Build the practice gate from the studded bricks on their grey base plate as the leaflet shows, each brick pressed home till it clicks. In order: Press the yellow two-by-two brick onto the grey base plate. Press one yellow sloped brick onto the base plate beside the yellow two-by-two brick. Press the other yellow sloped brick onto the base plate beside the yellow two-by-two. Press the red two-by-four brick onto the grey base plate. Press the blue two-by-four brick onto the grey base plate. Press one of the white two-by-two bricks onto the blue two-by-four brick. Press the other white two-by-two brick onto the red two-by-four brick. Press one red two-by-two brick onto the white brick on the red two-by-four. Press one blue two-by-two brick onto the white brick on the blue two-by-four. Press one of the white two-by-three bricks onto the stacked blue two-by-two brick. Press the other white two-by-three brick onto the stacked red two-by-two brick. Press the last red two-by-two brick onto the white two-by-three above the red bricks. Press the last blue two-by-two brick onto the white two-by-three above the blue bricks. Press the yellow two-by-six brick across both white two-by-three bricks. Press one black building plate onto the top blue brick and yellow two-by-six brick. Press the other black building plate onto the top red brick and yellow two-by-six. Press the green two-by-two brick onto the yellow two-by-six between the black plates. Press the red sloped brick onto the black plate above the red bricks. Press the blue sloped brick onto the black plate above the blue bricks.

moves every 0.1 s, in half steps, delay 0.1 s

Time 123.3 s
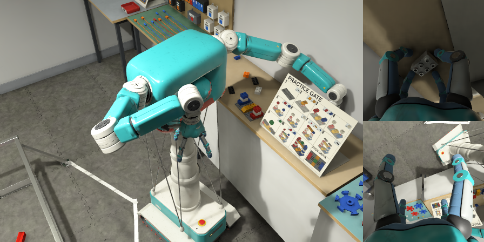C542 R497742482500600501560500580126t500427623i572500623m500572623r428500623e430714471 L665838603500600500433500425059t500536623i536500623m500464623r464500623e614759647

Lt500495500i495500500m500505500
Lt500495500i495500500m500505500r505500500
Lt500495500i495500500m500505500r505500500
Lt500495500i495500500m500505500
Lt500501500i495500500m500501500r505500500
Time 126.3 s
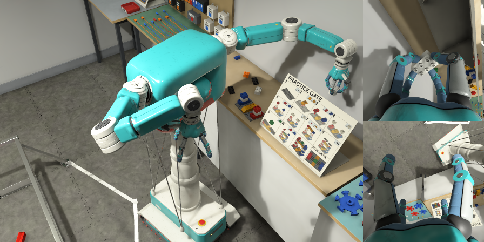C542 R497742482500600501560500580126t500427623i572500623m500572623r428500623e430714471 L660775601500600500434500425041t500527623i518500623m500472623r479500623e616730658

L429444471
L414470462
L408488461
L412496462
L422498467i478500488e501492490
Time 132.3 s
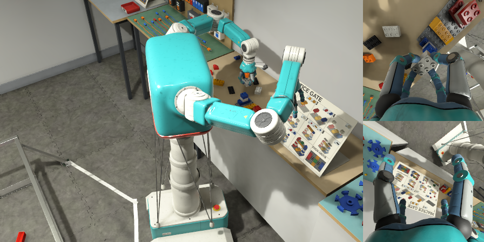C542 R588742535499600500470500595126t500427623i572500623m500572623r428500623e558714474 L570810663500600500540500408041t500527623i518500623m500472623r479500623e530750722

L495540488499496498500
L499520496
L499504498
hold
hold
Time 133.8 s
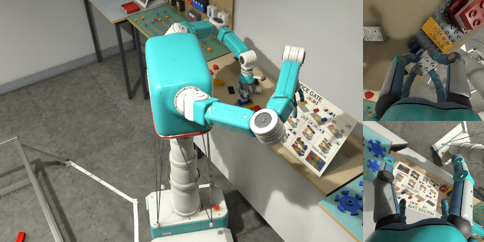C542 R587742535499600500470500595126t500427623i572500623m500572623r428500623e558714474 L568822658501600500542499409041t500527623i518500623m500473622r479500622e531758719

L498514501t500476488i471500482m501534481r533500479
Lt500476488m501534481
Lm501534481
Lm501534481
L498512501t500481492i477500488m501527488r526500486
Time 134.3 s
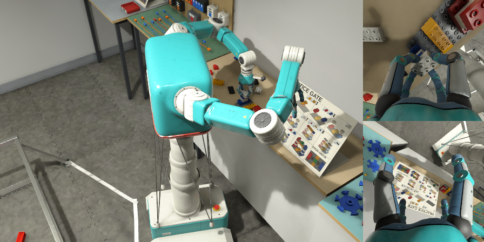C542 R587742535499600500470500595126t500427623i572500623m500572623r428500623e558714474 L568823658501600498542498409041t500527622i518500622m500473622r479500622e530759720

L500506500t500493498i492500497m500510497r510500497
L500500500t500501500i501500500m500499500r499500500
L500500500t500502500i502500500m500498500r498500500
L500498500t500503500i503500500m500498500r498500500
L497498500t500504500i504500500m500497500r497500500
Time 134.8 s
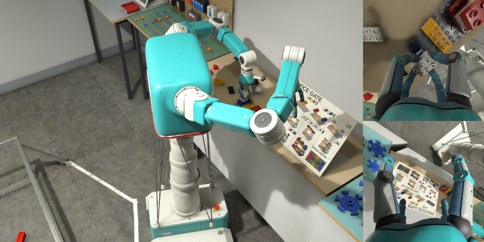C542 R587742535499600500470500595126t500427623i572500623m500572623r428500623e558714474 L568823658501600498542498409045t500529623i520500623m500470622r477500623e530759720

L497494500t500509500i516500500m500491500r486500500
L500480500t500506500r487500500
L503464503500496500500t500503500m500496501r491500500
L516456518500482500500m500500501
L534458539500468500500r499500500
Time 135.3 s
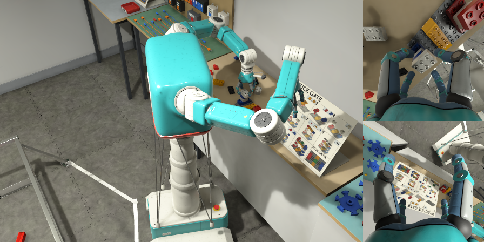C542 R587742535499600500470500595126t500427623i572500623m500572623r428500623e558714474 L569819659501600498543498410061t500537623i534500623m500462622r465500623e530757720

L553478557501458502500
L565502571501452502500
L568522574501450502500
L564538569501450502500
L549552553502454499500
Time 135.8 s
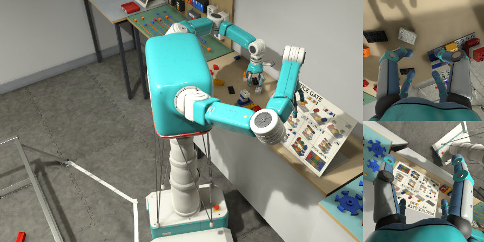C542 R587742535499600500470500595126t500427623i572500623m500572623r428500623e558714474 L583817674500600499575499434060t500537623i536500623m500464623r464500623e529754722

L532560536502462499500
L516554518500470500500
L507540508500478500500
L500520503
L497506500502498499500
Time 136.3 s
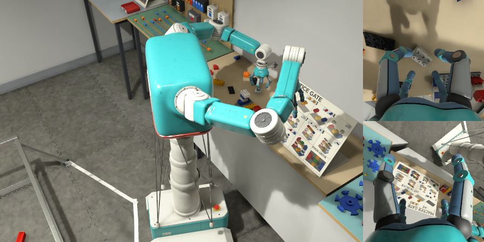C542 R587742535499600500470500595126t500427623i572500623m500572623r428500623e558714474 L592831683500600499593500462060t500537623i536500623m500464623r464500623e531761718

hold
hold
L494508502
L492520507500498500500
L492526507
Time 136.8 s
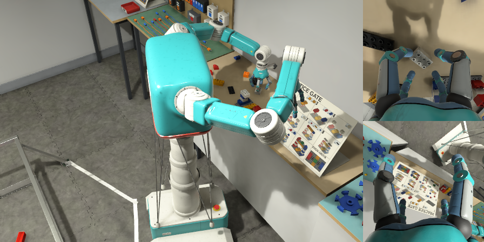C542 R587742535499600500470500595126t500427623i572500623m500572623r428500623e558714474 L591833683500600500593500463060t500537623i536500623m500464623r464500623e530762718

L496526501
L499516498
hold
hold
hold
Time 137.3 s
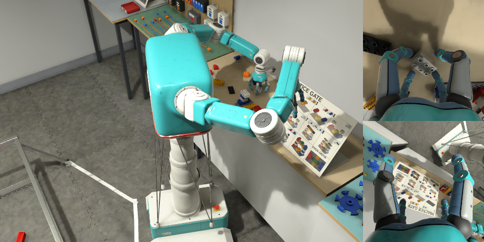C542 R587742535499600500470500595126t500427623i572500623m500572623r428500623e558714474 L591838684500600500593500464060t500537623i536500623m500464623r464500623e530764717

Lt500496500i495500500m500505500r505500500
hold
Lt500496500m500505500
Lt500496500i495500500m500505500r505500500
Lt500496500i495500500m500505500r504500500
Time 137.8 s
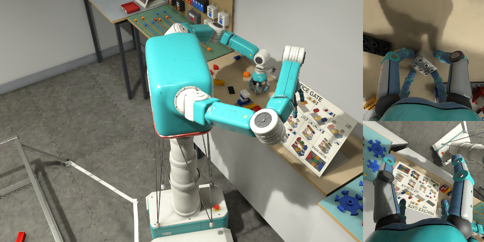C542 R587742535499600500470500595126t500427623i572500623m500572623r428500623e558714474 L591838684500600500593500464051t500533623i532500623m500468623r468500623e530764717

Lt500496500m500505500r504500500
Lt500496501i501500500m500505500r500500501
Lt500496501i501500500m500505500r499500500
Lt500496500m500505500
Lt500494500m500505500
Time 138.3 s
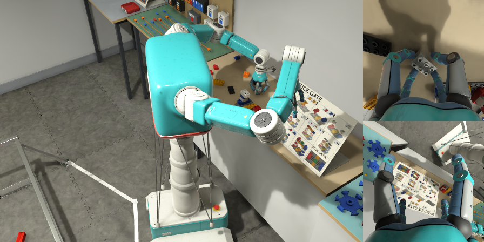C542 R587742535499600500470500595126t500427623i572500623m500572623r428500623e558714474 L591838684500600500593500464038t500527623i530500623m500475623r470500624e530764717

Lt500494500m500505500
Lt500495500m500506500r501500500
Lt500498500i499500500m500501500
Lt500491495i486500495m500514493r514500495
Lt500482490i473500488m500526484r527500488
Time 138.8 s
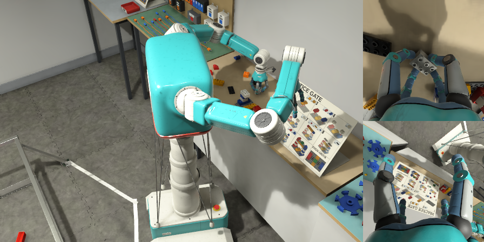C542 R587742535499600500470500595126t500427623i572500623m500572623r428500623e558714474 L591838684500600500593500464029t500521624i530500623m500479624r470500623e530764717

Lt500476485i466500481m500534476r534500481
L497488500i467500482m500533477r533500482
L499470498500496500500m500532478
L497452487500486500500t500478487i468500483
L492440464500476500500
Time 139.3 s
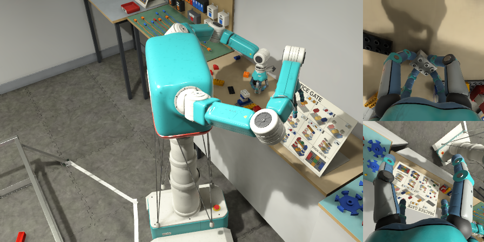C542 R587742535499600500470500595126t500427623i572500623m500572623r428500623e558714474 L590836684500600500594500465025t500519622i527500622m500481623r473500622e530763718

L487440437500468500500
L481450415500462500500
L478458402500458500500
L477464398501456502500e537502460
L477468395500458503500
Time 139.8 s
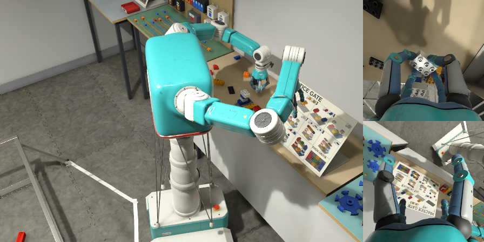C542 R587742535499600500470500595126t500427623i572500623m500572623r428500623e558714474 L587822666501600500600499495025t500519622i527500622m500481622r473500622e534761715

L477468395498458501500
L479474401500460500500
L480484408500464500500
L483500429500470500500
L490518458500478500500
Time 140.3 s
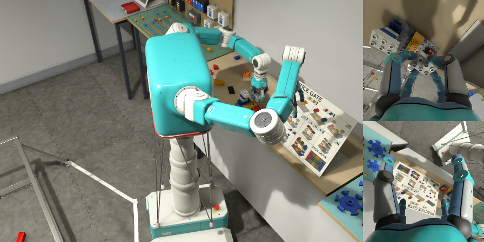C542 R587742535499600500470500595126t500427623i572500623m500572623r428500623e558714474 L581816639500600500595500532025t500519622i527500622m500481622r473500622e544763700

L494522481498488501500
hold
hold
L498498501
hold
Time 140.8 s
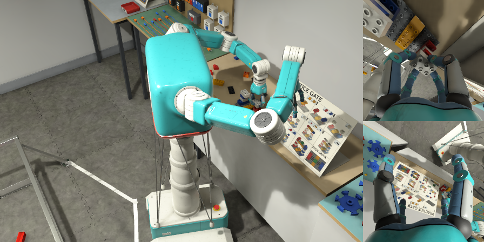C542 R587742535499600500470500595126t500427623i572500623m500572623r428500623e558714474 L580819633499600500591501542025t500519622i527500622m500481622r473500622e545766696

L497498500502500499500
L497498500
L498502501
L500508506500498500500
L498508504
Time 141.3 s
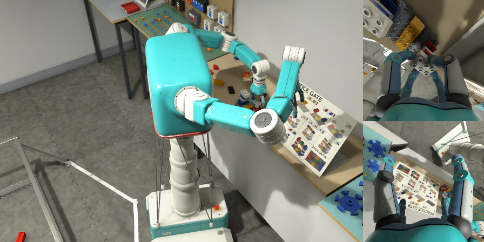C542 R587742535499600500470500595126t500427623i572500623m500572623r428500623e558714474 L580820633500600500591500542025t500519622i527500622m500481622r473500622e545767696

L497506500
L496504495
L496504495
L497508497502500499500
L499512498503500500500
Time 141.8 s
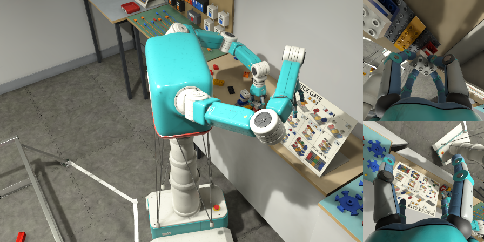C542 R587742535499600500470500595126t500427623i572500623m500572623r428500623e558714474 L580822633500600500590500543025t500519622i527500622m500481622r473500622e545768696

L500516500
L500518500503500503500
Lr531500484
Li467500482r532500483
hold
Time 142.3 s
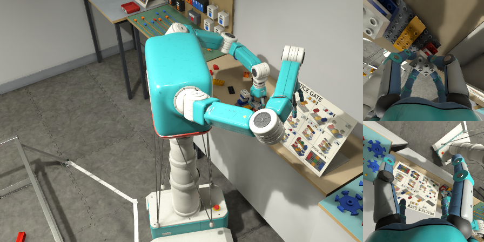C542 R587742535499600500470500595126t500427623i572500623m500572623r428500623e558714474 L580823633500600502590499543025t500519622i528500622m500481622r473500622e545768695

hold
L497506500t500488494i482500493m500518491r517500493
L497500500500500500500t500499500i499500500m500501500r501500500
L499498498t500501500i501500500m500499500r499500500
Lt500502500i502500500m500498500r498500500
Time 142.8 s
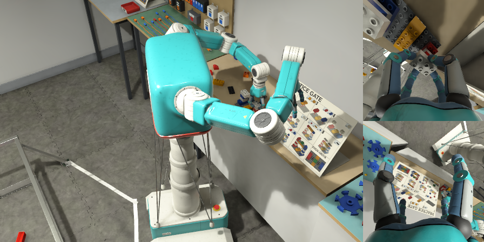C542 R587742535499600500470500595126t500427623i572500623m500572623r428500623e558714474 L580823633500600502590499543026t500520622i528500622m500480623r472500622e545768695

Lt500503500i503500500m500497500r497500500
L498496501t500510500i508500500m500488500r492500500
L498478501500502500500t500514500i510500500m500486500r490500501
L495460507500508500500t500510500i506500500m500489500r494500501
L481458530500526500500i501500500r499500500
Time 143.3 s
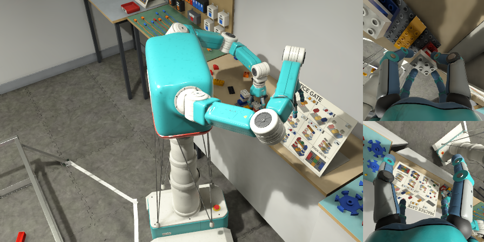C542 R587742535499600500470500595126t500427623i572500623m500572623r428500623e558714474 L580821633499600502591500542046t500530623i536500623m500470623r465500622e545767695

L465466560500544500500i497500500r502500500
L452480585500558500500
L446492596500564500500
L443498598498566501500
L443500598498566501500
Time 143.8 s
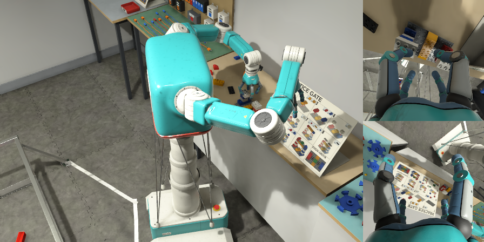C542 R587742535499600500470500595126t500427623i572500623m500572623r428500623e558714474 L570815650501600502600499501057t500535623i536500623m500465623r464500623e537760713

L443500598500566500500
L443500598500568500500
L444498597498568501500
L444498597498566501500
L444500600500566500500
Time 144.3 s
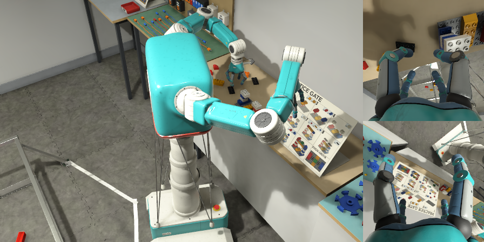C542 R587742535499600500470500595126t500427623i572500623m500572623r428500623e558714474 L555815677501600501581500442057t500535623i536500623m500465623r464500623e513748734

L444500597500566500500
L449504590500562500500
L455510579500556500500
L468518557500544500500
L479522534500532500500
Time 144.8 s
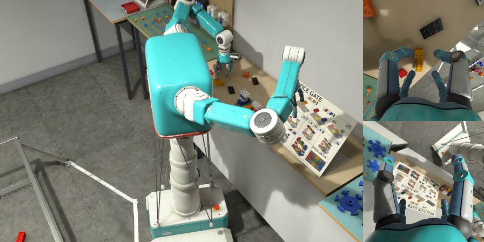C542 R587742535499600500470500595126t500427623i572500623m500572623r428500623e558714474 L541817702500600500536500407057t500535623i536500623m500465623r464500623e488732741

L490514516501516502500
hold
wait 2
L499498498
hold
L500500497
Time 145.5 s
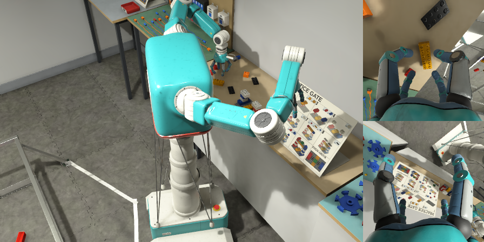C542 R587742535499600500470500595126t500427623i572500623m500572623r428500623e558714474 L538820707500600500522501402057t500535623i536500623m500465623r464500623e486731741

hold
hold
hold
hold
Le491510502
Le484524503
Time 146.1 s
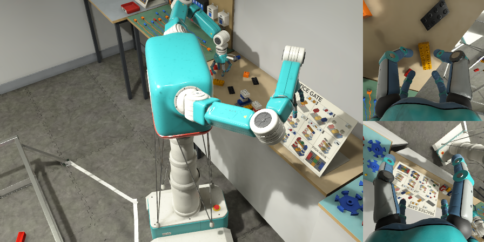C542 R587742535499600500470500595126t500427623i572500623m500572623r428500623e558714474 L539820706500600500522501402057t500535623i536500623m500465623r464500623e486732741

Le479532503
Le477534501
Le477540501
Le476544500
Le459582499
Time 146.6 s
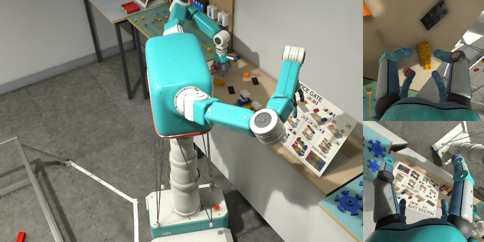C542 R587742535499600500470500595126t500427623i572500623m500572623r428500623e558714474 L539820706500600501522501402057t500535623i536500623m500465623r464500623e484736742

L494498502500500500500e461578495
L498496501e474564491
Le478566487
Le481572482
Le480576477
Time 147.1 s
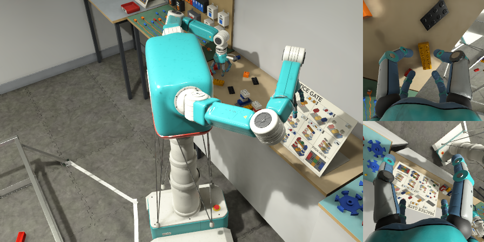C542 R587742535499600500470500595126t500427623i572500623m500572623r428500623e558714474 L538820706500600500522500402057t500535623i536500623m500465623r464500623e475755740

Le483578472
Le485580465
L500498500e491580460
Le496578456
Le499576450
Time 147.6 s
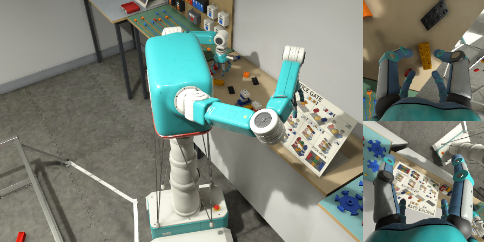C542 R587742535499600500470500595126t500427623i572500623m500572623r428500623e558714474 L538820706500600500522500402057t500535623i536500623m500465623r464500623e471776732

Le503572446
Le504552459
hold
hold
L494490511t500498500i498500500m500502500r502500500e491484514
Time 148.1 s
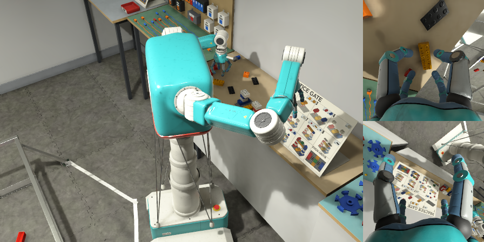C542 R587742535499600500470500595126t500427623i572500623m500572623r428500623e558714474 L538820706500600500522500402057t500535623i536500623m500465623r464500623e472791721

L487486522t500496500i496500500m500505500r504500500e480464528
L476494540e461446537
L467510553t500496500i496500500m500504500r504500500e444434539
L460522567t500497500i496500500m500503500r504500500e437438529
L459530571t500497499i496500499m500505499r505500499
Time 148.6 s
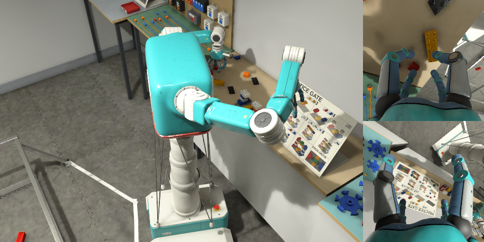C542 R587742535499600500470500595126t500427623i572500623m500572623r428500623e558714474 L533821716500600500521500402047t500530623i531500623m500470623r469500623e464780728

L462536566t500491497i486500496m500515495r514500496
L468538555t500499500i498500500m500503500r502500500
L479534537t500494499i491500498m500508498r509500498
L487528519t500504502i506500502m500493502r494500502
L494516508i505500502m500494502
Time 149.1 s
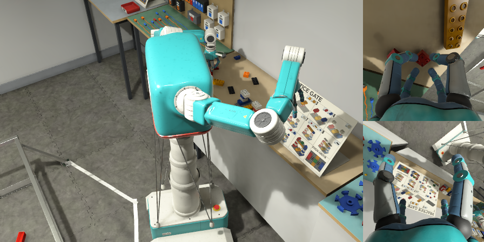C542 R587742535499600500470500595126t500427623i572500623m500572623r428500623e558714474 L525830730500600500521500402032t500524621i522500621m500479621r478500621e453774729

Lm500493502
Lr497500501
hold
L499498498
L497510503
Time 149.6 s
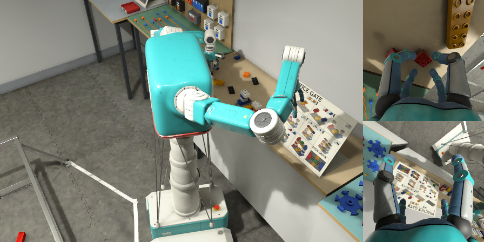C542 R587742535499600500470500595126t500427623i572500623m500572623r428500623e558714474 L525832731500600500521500402043t500528623i528500623m500472623r472500623e452775728

L495522504
L497526503499502498500
L498526501
hold
L500502500
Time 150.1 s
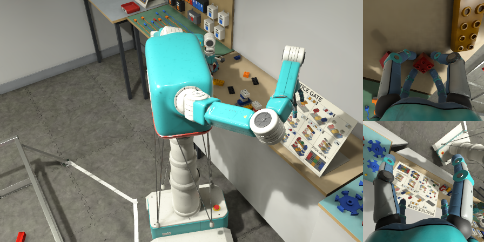C542 R587742535499600500470500595126t500427623i572500623m500572623r428500623e558714474 L524838732500600500521500402043t500528623i528500623m500472623r472500623e452777727

hold
hold
Lt500495500i495500500m500504500r505500500
hold
Lt500495500i495500500m500505500r505500500
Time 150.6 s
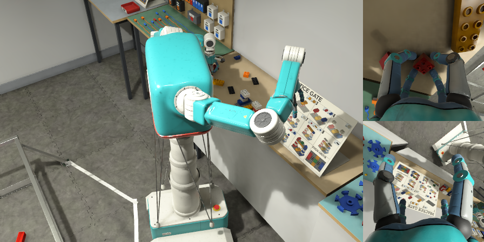C542 R587742535499600500470500595126t500427623i572500623m500572623r428500623e558714474 L524838732500600500521500402039t500526623i526500623m500473623r473500623e452777727

Lt500495500i495500500m500505500r505500500
Lt500495500i495500500m500505500r505500500
Lt500495500i495500500m500505500r505500500
Lt500499500i499500500m500501500r501500500
Lt500491496i486500494m500514494r514500494
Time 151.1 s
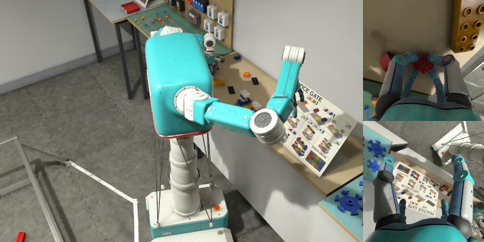C542 R587742535499600500470500595126t500427623i572500623m500572623r428500623e558714474 L524838732500600500521500402029t500520624i521500624m500478624r479500624e452777727

Lt500482490i474500485m500526485r526500485
Lt500476485i467500477m500533477r533500477
L499492498m500532478
L499482498m500532479r532500479e498500501
L500470500e497496503
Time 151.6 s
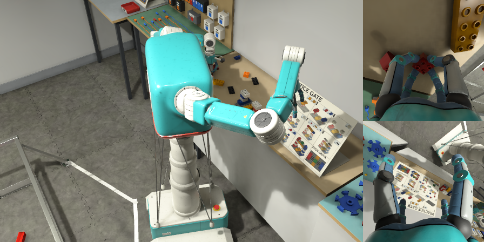C542 R587742535499600500470500595126t500427623i572500623m500572623r428500623e558714474 L524837732500600500521500402025t500519622i519500622m500480622r481500622e452777727

L500462500
L498460501
L500466500
L500476500
hold
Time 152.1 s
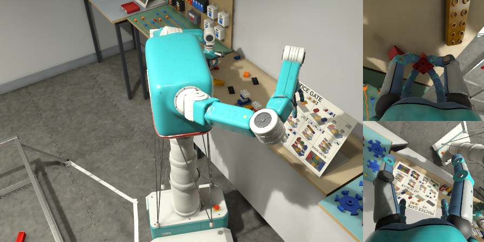C542 R587742535499600500470500595126t500427623i572500623m500572623r428500623e558714474 L524829732500600500521500402025t500518622i519500622m500480622r480500622e451774729

hold
hold
hold
hold
hold
